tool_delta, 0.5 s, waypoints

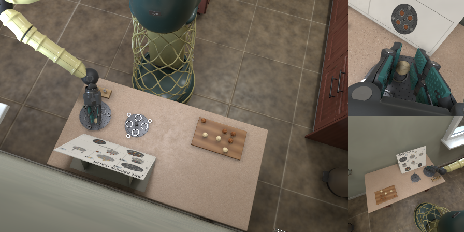R -375 1371 440, 3 65 -76, -100 1 -3, 27. Camera 1442, 3 95 32, 100 -3 0

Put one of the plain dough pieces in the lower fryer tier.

R498501502499500500499
